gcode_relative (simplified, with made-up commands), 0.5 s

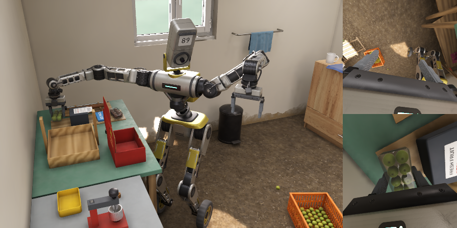R 353 -675 70, 1 0 -100, -59 81 0, 60. L 312 482 310, 0 0 -100, 0 -100 0, 110. Base. Camera 1586 769 909, -80 -42 -43, -46 89 -1

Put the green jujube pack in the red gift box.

T1 G91 G1 X-0.3 Y-0.3 Z67.3 A0.0 B0.0 C0.0 S57.0
